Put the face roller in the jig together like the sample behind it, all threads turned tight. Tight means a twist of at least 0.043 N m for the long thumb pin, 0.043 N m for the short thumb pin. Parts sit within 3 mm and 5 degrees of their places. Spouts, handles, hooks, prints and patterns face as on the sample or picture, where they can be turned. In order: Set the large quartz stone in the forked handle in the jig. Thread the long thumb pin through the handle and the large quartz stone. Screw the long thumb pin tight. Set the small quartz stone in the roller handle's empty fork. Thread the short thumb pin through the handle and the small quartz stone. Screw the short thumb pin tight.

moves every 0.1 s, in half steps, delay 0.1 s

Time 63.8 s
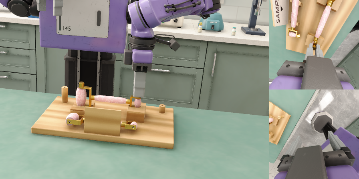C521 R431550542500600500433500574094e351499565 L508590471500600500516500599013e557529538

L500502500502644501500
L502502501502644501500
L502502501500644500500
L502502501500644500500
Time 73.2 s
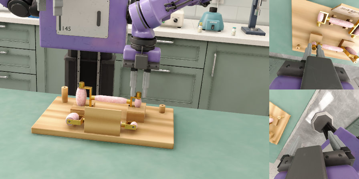C521 R431550542500600500433500574094e351500565 L508590471500600500400500502021e554521540

L498500499498394499500
L500500500500372500500
L500500500500362500500
L500500500500358500500
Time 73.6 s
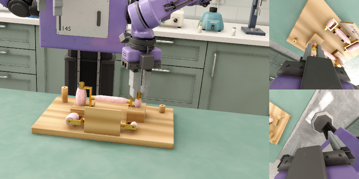C521 R431550542500600500433500574094e351500565 L508590471500600500417500444021e554521539

L500500500500358500500
L500500500500358500500
L500500500498358499500
L500500500498358499500
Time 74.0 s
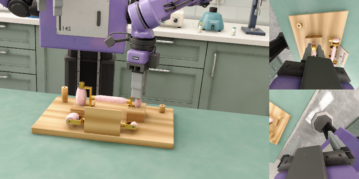C521 R431550542500600500433500574094e351500565 L508590471500600501486501401021e554521539

L500500500498358499500
L500500500497356500500
L500500500497356500500
L500500500499358502500
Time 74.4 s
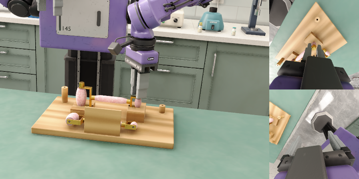C521 R431550542500600500433500574094e351500565 L508590471501600500564500424021e554521539

L500500500500358500500
L500500500500358500500
L500500500500358500500
L500500500498358499500
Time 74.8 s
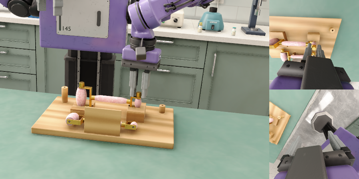C521 R431550542500600500433500574094e351500565 L508590471500600500600500496021e554522539

L500500500498356499500
L499500502498356499500
L499500502499356502500
L500500500499368502500
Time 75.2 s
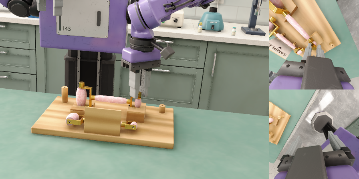C521 R431550542500600500433500574094e351500565 L508590471501600500569499572021e554522539

L500500500500396500500
L500500500500428500487
L500500500500462500500
hold
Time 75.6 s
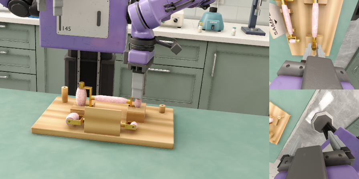C521 R431550542500600500433500574094e351500565 L508590471500600500518500598013e555522539

L500500500500496500500
L500500500500510500500
L500500500500540500495
L500500500500574500500
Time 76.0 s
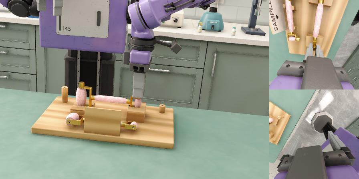C521 R431550542500600500433500574094e351500565 L508590471500600500517500599013e555522539

L500500500500608500500
L500500500500628500500
L500500500500638500500
L500500500500640500500
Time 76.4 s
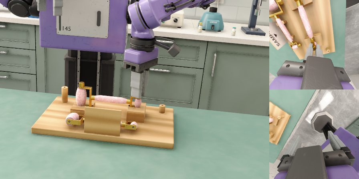C521 R431550542500600500433500574094e351500565 L508590471500600500571500570013e555522539

L500500500500642500500
L500500500501642498500
L500500500501642498500
L500500500500642500500
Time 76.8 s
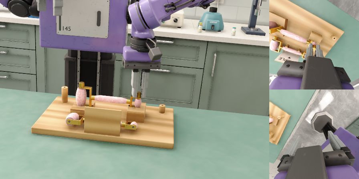C521 R431550542500600500433500574094e351500565 L508590471500600500600500495013e554522539

L500500500500642500500
L500500500500642500500
L500500500500642500500
L498500499501642498500
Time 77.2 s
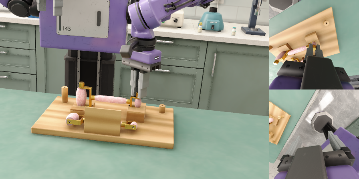C521 R432550542500600500433500574094e351500565 L508590471500600500564500423013e554521539

L498500499501644498500
L498500499501644498500
L500500500502642501500
L500500500502642501500
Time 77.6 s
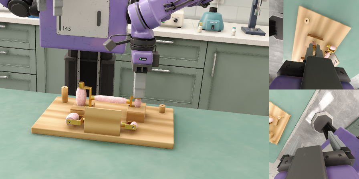C521 R432550542500600500433500574094e351500565 L508590471501600500485500401013e554521539

L500500500500642500500
L500500500500642500500
L500500500501642498500
L500500500501636498500
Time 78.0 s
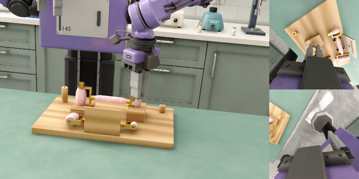C521 R431550542500600500433500574094e351500565 L508590471500600500417500445013e554521539

L500500500501614498500
L500500500500576500500
hold
hold
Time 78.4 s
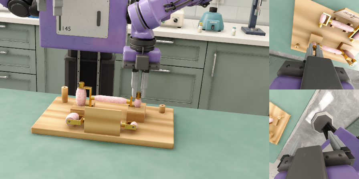C521 R431550542500600500433500574094e351500565 L508590471500600500400500503013e554521539

hold
hold
L500500500500500500510
L500500500500500500508
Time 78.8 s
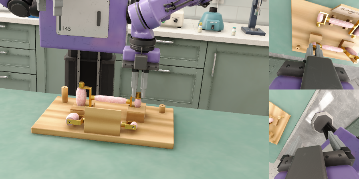C521 R431550542500600500433500574094e351500565 L508590471500600500400500505015e554521539

hold
hold
L499500502500488500500
L499500502500460500500
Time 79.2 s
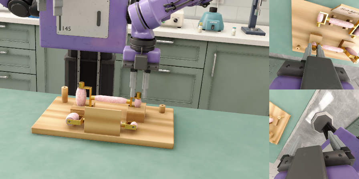C521 R431550542500600500433500574094e351500565 L508590471500600500400500504021e554521539

L502500501500426500500
L502498501500394500500
L502498501500374500500
L500498500500364500500
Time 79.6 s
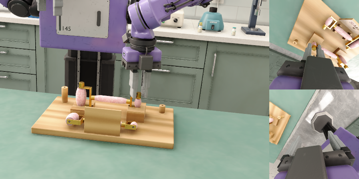C521 R431550542500600500433500574094e351500565 L508590471500600500412500453021e554521539

L500500500500360500500
L500500500500358500500
L499500502500358500500
L500498500500358500500
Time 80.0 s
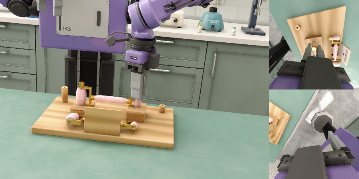C521 R431550542500600500433500574094e351500565 L508590471500600501475501403021e554521539

L500500500498358499500
L500500500498358499500
L500500500498360499500
L500500500500360500500
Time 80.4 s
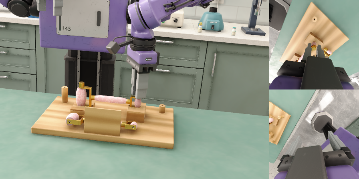C521 R431550542500600500433500574094e351500565 L508590471500600500555500416021e554521539

L500500500500358500500
L500500500500358500500
L500500500498358499500
L499500502498358499500
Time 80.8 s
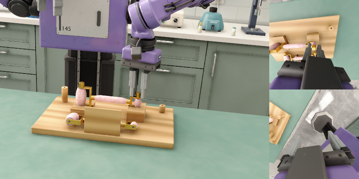C521 R431550542500600500433500574094e351500565 L508590471500600501599500484021e554522539

L499500502498358499500e499494502
L500500500500358500500
L500498500500360500500
L500498500500360500500
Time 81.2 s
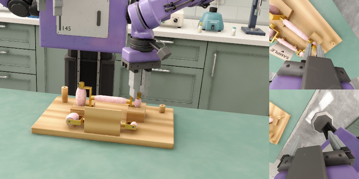C521 R431550542500600500433500574094e351499565 L508590471500600501572500570021e554521539

L502500501498358499500
L502500501498358499500
L500500500498368499500
L500500500500396500500
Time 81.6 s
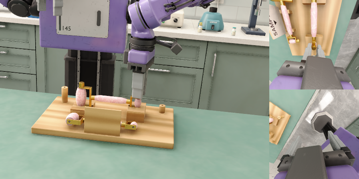C521 R431550542500600500433500574094e351499565 L508590471500600500508500600021e555522539

L500500500500428500487
L500500500500462500500
hold
L499500502500496500500
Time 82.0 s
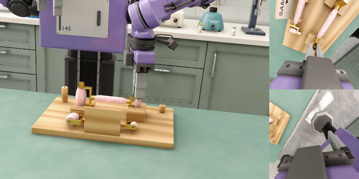C521 R431550542500600500433500574094e351499565 L508590471500600500476500597013e555522539

L499500502500510500500
L499500502500538500495
L500500500500572500500
L500500500502604501500
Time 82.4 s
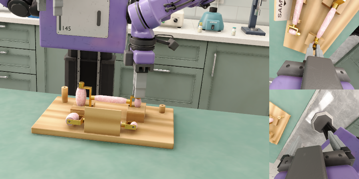C521 R431550542500600500433500574094e351499565 L508590471500600500494500600013e555522539

L500500500502622501500
L500500500500632500500
L500500500500636500500
L500500500500638500500
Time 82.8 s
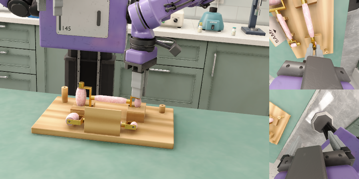C521 R431550542500600500433500574094e351499565 L508590471500600500563500578013e554521539

L500500500502636501500
L500500500502636501500
L500500500500636500500
L500500500500638500500
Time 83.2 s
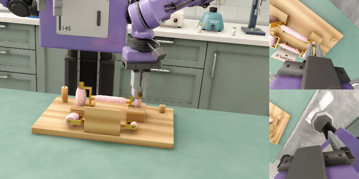C521 R431550542500600500433500574094e351499565 L508590471500600500600500498013e554521539

L502500501500638500500
L502500501500636500500
L502500501500636500500
L500500500501636498500
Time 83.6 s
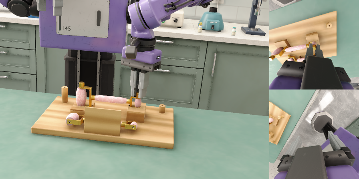C521 R431550542500600500433500574094e351499565 L508590471500600500575500434013e554521539

L500500500501638498500
L500500500501638498500
L500500500502638501500
L500500500502636501500
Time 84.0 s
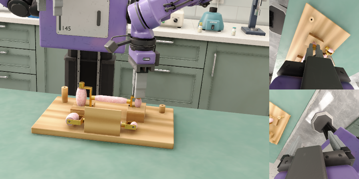C521 R431550542500600500433500574094e351499565 L508590471500600500504500400013e554521539

L500500500500628500500
L500500500500608500500
L500500500500588500500
L500500500500574500500
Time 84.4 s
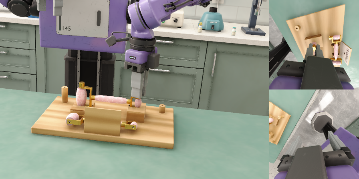C521 R431550542500600500433500574094e351499565 L508590471500600500442500419013e554521539

L500500500500570500500
L500500500500568500500
L500500500500560500500
L500500500500540500500
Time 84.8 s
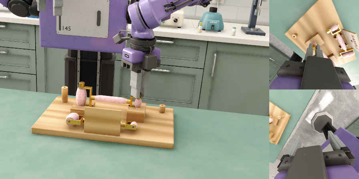C521 R431550542500600500433500574094e351499565 L508590471500600500415500448013e554521539

hold
hold
hold
hold
L500500500500500500517
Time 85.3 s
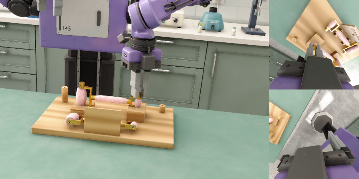C521 R431550542500600500433500574094e351499565 L508590471500600500411500455013e554521539

hold
hold
hold
L500494500
L500482500
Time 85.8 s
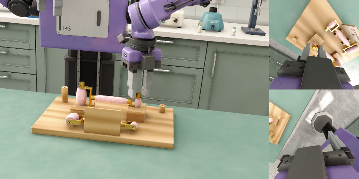C521 R431550542500600500433500574094e351499565 L508590471500600500411500455030e554521539

L500460500
L499430502
L499410502
L499404502
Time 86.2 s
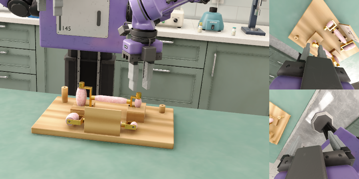C521 R431550542500600500433500574094e351499565 L508580471500600500411500455030e553517541

L500418500
L500438500
L500462500
hold
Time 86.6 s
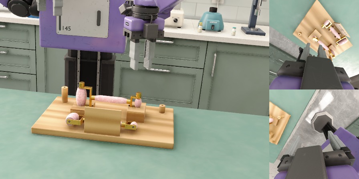C521 R431550542500600500433500574094e351499565 L508568471500600500411500455030e551512543

L500494500
hold
hold
L500486500
L494476501500496500500
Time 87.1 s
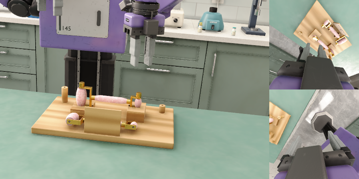C521 R431550542500600500433500574094e351499565 L508568471500600500411500455030e551512543

L470478503500482500500
L440496507500460500497
L403522509500434500500
L376542511500412500500
